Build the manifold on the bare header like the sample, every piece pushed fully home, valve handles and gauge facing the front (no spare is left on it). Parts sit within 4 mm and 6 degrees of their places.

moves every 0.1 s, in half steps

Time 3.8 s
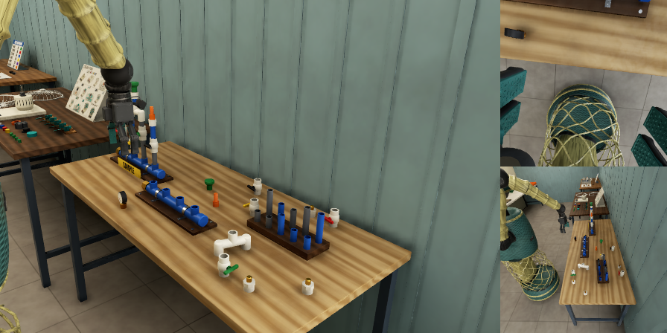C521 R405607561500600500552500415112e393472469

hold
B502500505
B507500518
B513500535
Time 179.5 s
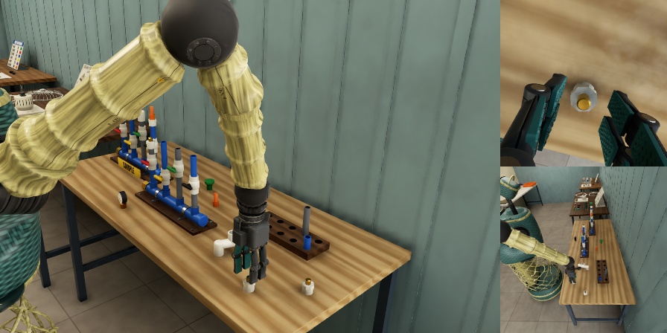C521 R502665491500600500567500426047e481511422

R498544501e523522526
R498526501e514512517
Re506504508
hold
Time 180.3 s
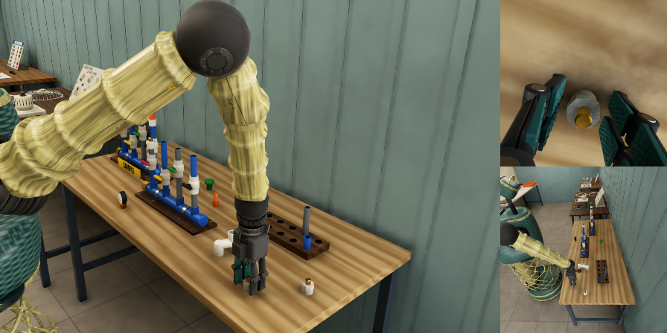C521 R502672491500600500567500426046e484514427

R498498501500500500460
R500498500499500498469
hold
R498498501500500500500
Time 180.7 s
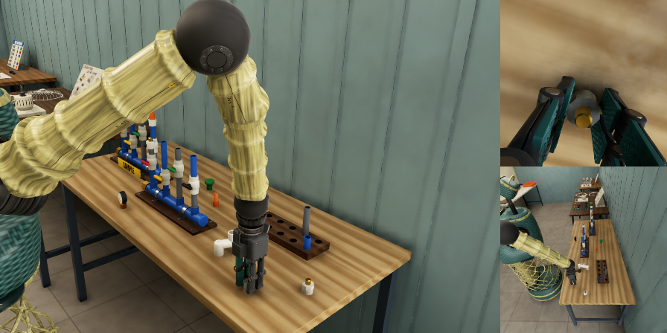C521 R502672491500600500567500426029e484514428

hold
hold
R498486501
R496468508e486488480
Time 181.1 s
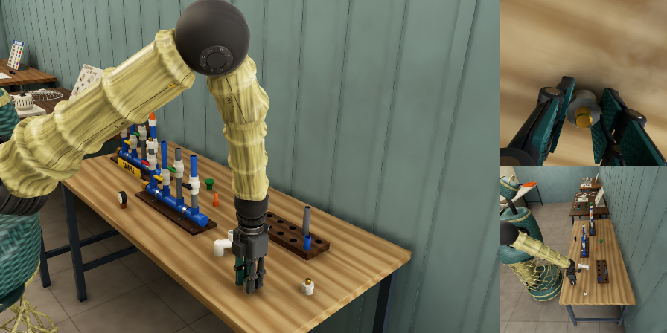C521 R502671491500600500567500426029e484513427

R485444525e477476484
R476428546e472464498
R463420567e471458518
R456418584e474460530
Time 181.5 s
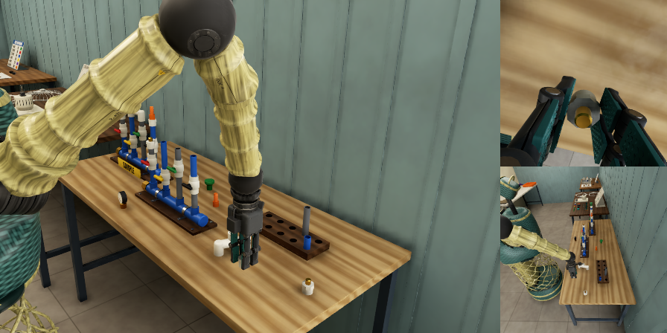C521 R497657500500600500567500426029e478506427

R452422592e476462539
R451426595e479466544
R450428596e479470546
R448428597e480472548
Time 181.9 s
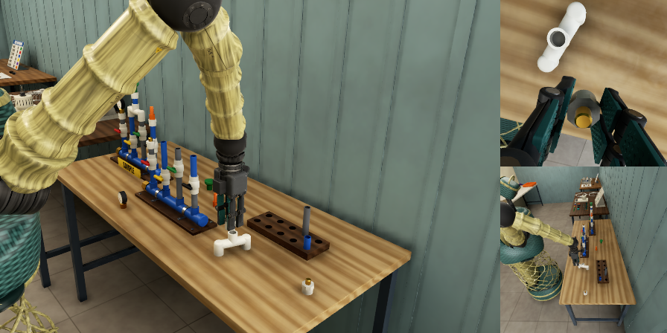C521 R487640521501600499567499426029e472497437

R448430597e479472551
R451430597e476474553
R452430599e476476553
R451428597e474476554
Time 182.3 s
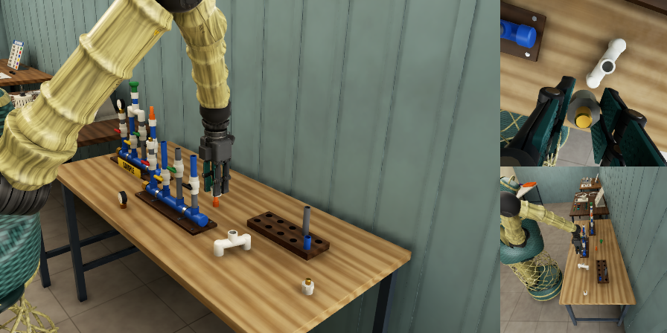C521 R476625542501600499567499426029e466490449

R451428597e474476557
R451430597e474480557
R452434596e472484558
R453442591e473486560
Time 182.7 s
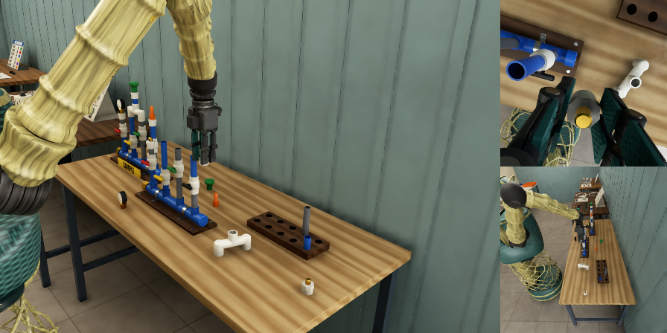C521 R465609563500600499567499426029e459485462

R460458579e477492555
R468474563e484496547
R480494541e492500535
R490506521e499502523
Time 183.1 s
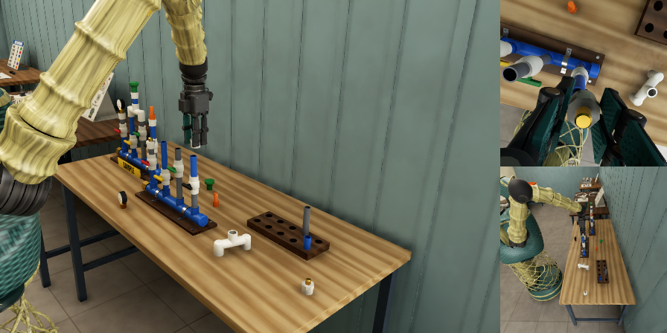C521 R457603577500600499567500426029e455484473

R496508508e501504509
hold
hold
hold
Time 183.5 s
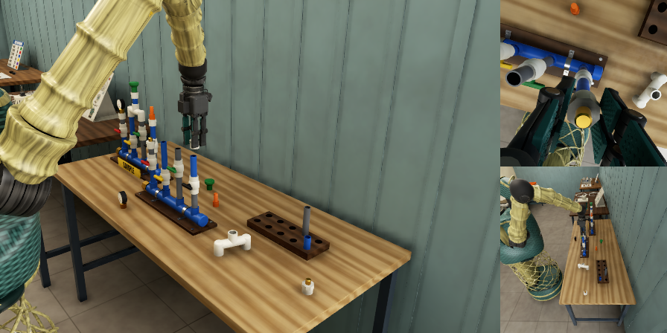C521 R457604578500600500567500426029e455484474

R499506498
R495514493
R493520493
R494520495
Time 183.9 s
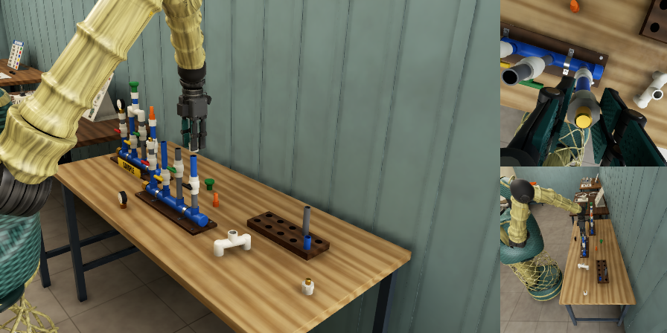C521 R456607577500600500567500426029e455484475

R496520498
R497520499
R499520498
R500518500
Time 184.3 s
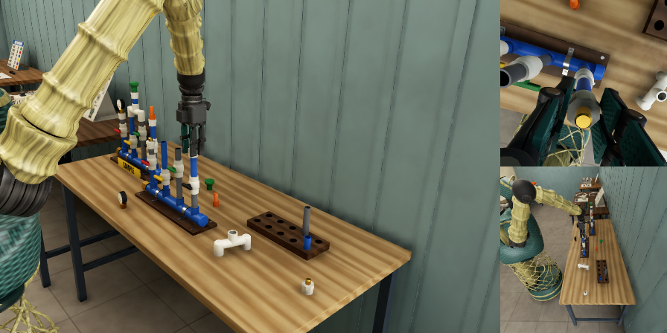C521 R456612577500600500567500426029e456485477

R500518500
R498518501
R497518499
R499518498
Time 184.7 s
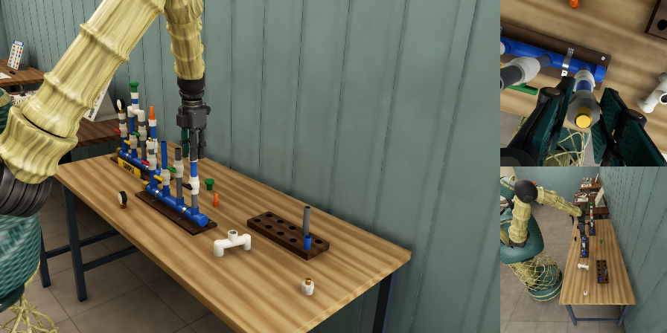C521 R456615577500600500567500426029e456486479

hold
R502514499
R502510499
R502504499
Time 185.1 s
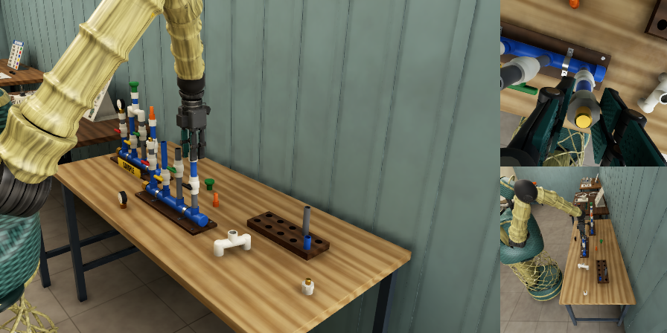C521 R456615577500600500567500426029e456486479

R499502498
hold
hold
R500502500
hold
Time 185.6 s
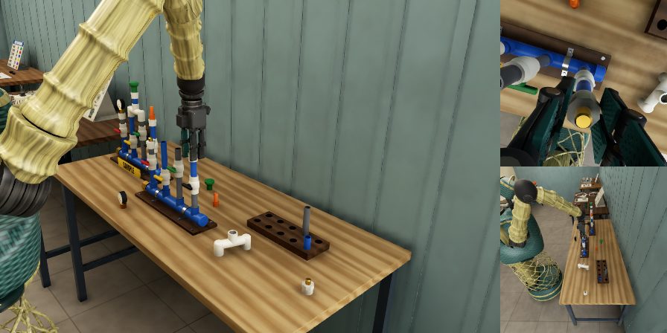C521 R456615577500600500567500426029e456485479

R500502500500500500530
hold
hold
hold
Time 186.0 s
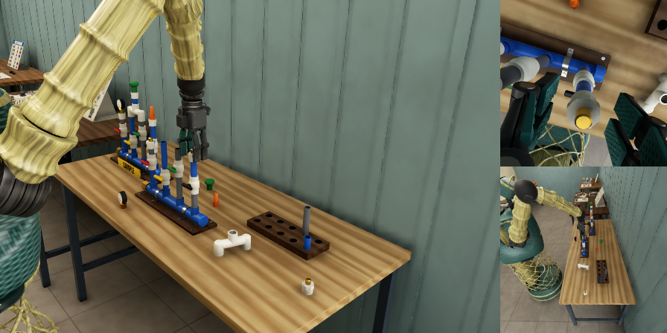C521 R456615577500600500567500426059e456486479

hold
hold
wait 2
R497486499
R499468498500498500500
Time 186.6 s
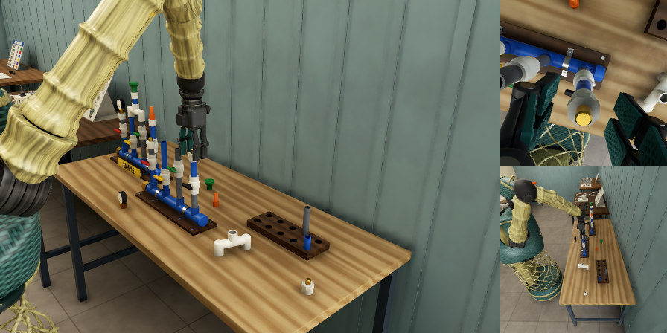C521 R456613576500600500567500426059e455485479

R501446497500492500500
R505434494500484500500e504492456
R518444477500476500500e519502443
R535468459500470500500e532514434
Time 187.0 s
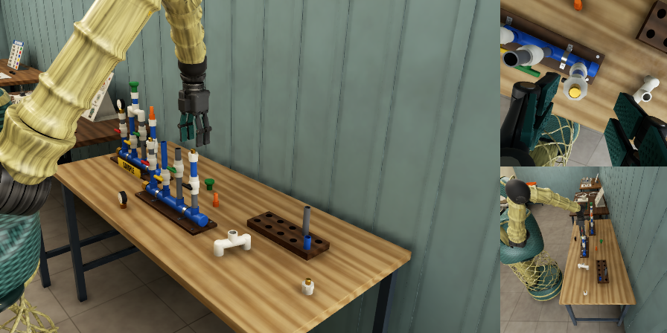C521 R458601573500600501577500436059e456484469

R553504439500462500500e549530427
R564534427499456498500e561544423
R566554423499452498500e565556426
R564564424499450498500e564562427
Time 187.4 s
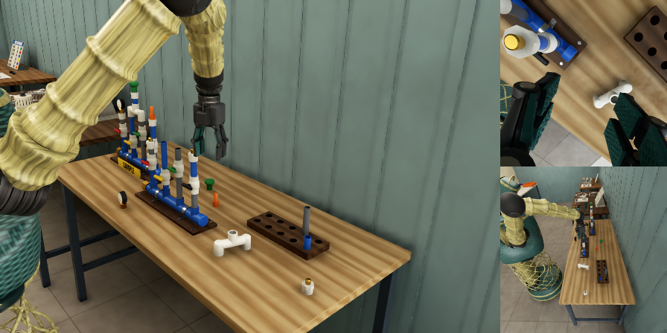C521 R472609557500600501594500466059e469493452

R561574426497448499500
R555582432497448499500
R549592441500450500500e553568454
R544598450500450500500e550570463
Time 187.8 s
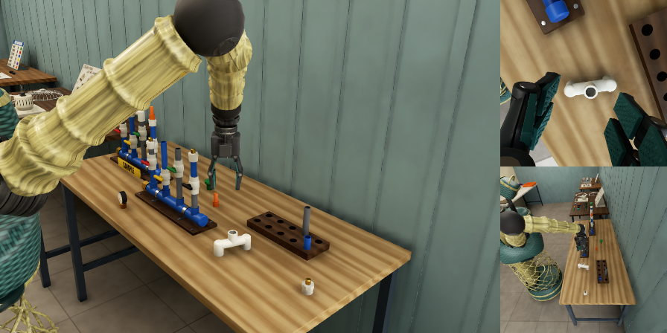C521 R484628543499600500600501505059e482508439

R533600460499452498500e544564482
R522598472499456498500e538556498
R511584485501462497500e530544508
R506566491501470497500e522534514
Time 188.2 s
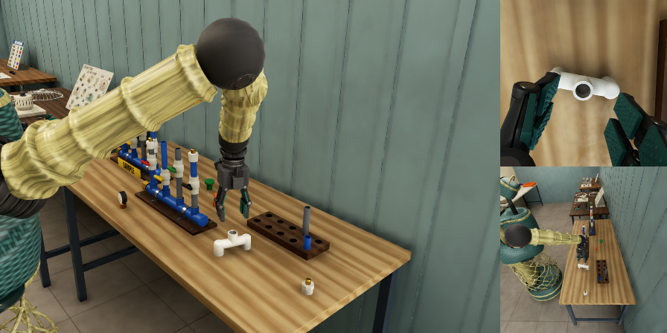C521 R489648537500600500593500536059e491521437

R502544496500482500500
R500526500500490500500
R498510501
hold
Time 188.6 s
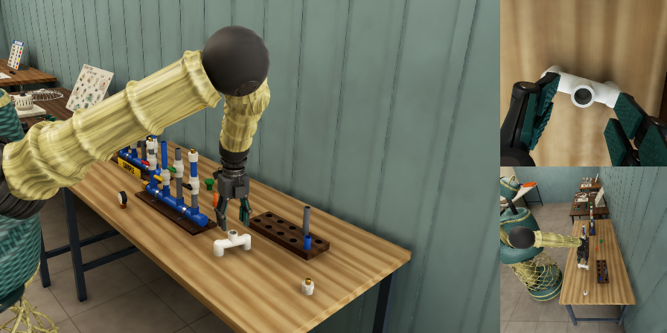C521 R489653537500600500591500542059e493524440

R500498500500500500500
R500500500
R498502501500500500484
R497510499
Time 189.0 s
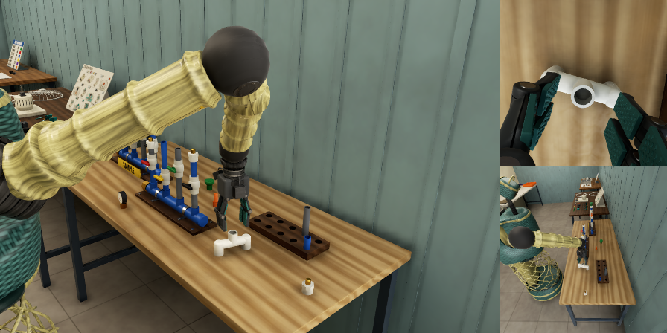C521 R489654537500600500590500543055e493524440

R497522499
R500536500
R500544500e512518521
R498536501e510516515
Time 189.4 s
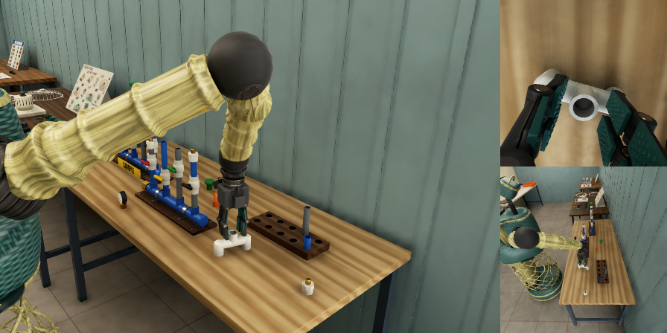C521 R489662537500600500590500543043e494527444

R498520501e507510510
R497508499
hold
hold
hold
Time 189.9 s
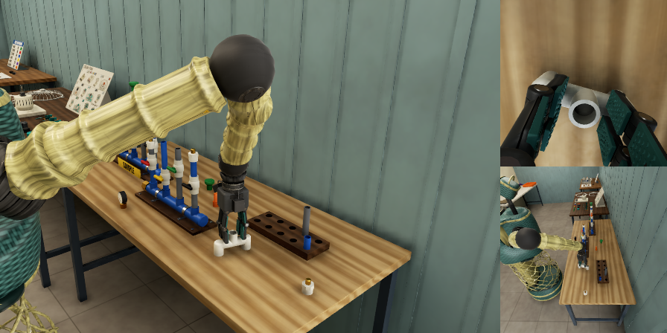C521 R489664537500600500590500543043e495528445

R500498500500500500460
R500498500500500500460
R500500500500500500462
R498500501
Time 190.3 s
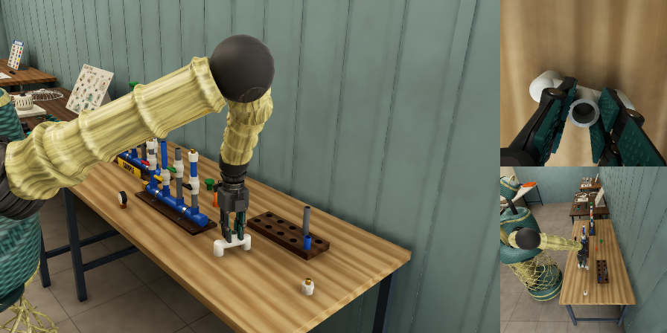C521 R489664537500600500590500543026e495528445

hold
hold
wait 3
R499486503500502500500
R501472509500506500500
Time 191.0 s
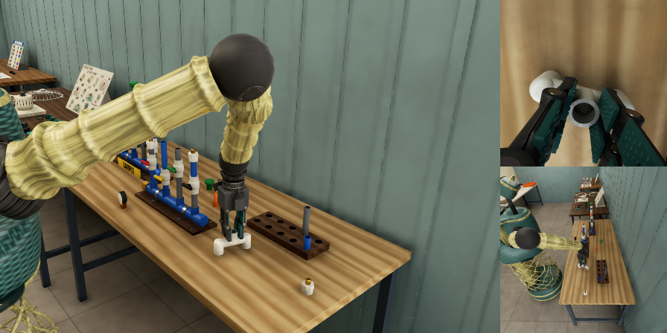C521 R489662537500600500591500541026e495527445

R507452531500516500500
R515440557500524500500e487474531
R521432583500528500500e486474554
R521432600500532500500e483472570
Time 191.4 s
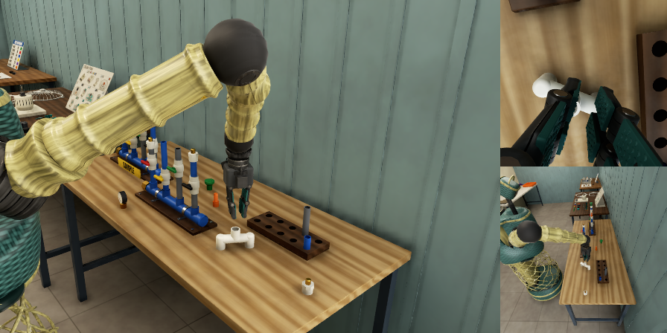C521 R493648551500600500597500524008e492522451

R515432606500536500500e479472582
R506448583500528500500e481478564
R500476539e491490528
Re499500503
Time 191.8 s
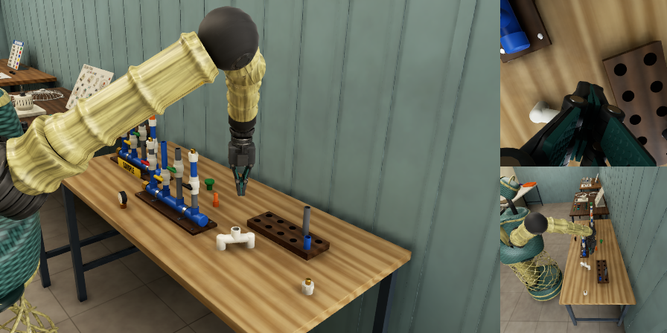C521 R494640565500600500600500508000e489517464

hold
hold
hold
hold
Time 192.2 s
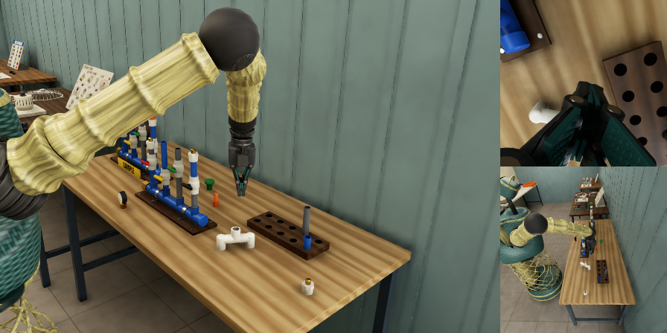C521 R494640565500600500600500509000e489518463

hold
R499488496500500500540
R496480488500498500540
R493490466500496500540
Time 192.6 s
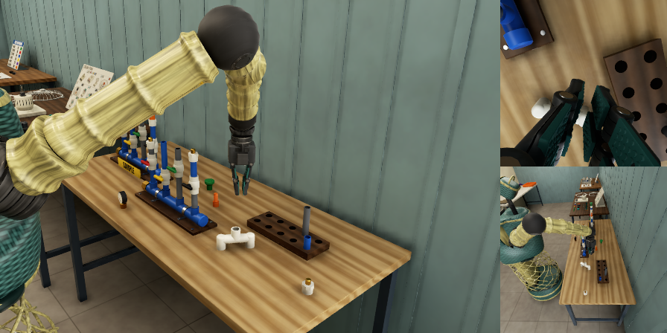C521 R494638563500600500600500510024e488517461

R492512442500496500540
R492536425500494500523e509512440
R490550422500494500500e513520442
R490552436500494500500e512520460
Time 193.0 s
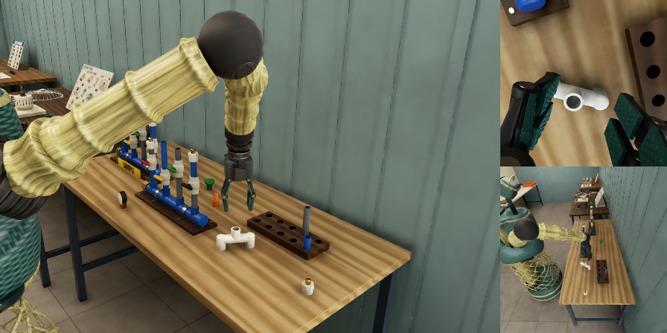C521 R492646547500600500599500514060e490519449

R493546454e508516477
R495534475499498498500e507512493
R498522490500498500500e506508501
R499510498e502504503
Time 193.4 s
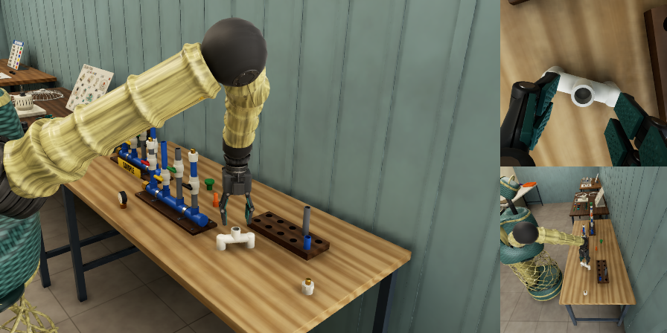C521 R492653542500600501599500516060e492521446

R500504500e499502503
Re499500503
hold
R498500501499500498484
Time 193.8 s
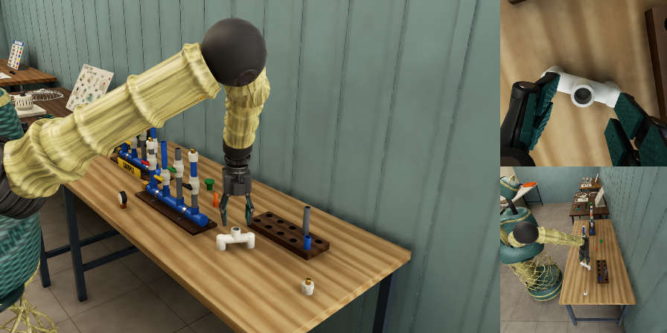C521 R492653542500600501599500516060e492521447

R497512499
R497524499
R498536501e512520514
R498540501500498500500e513522518
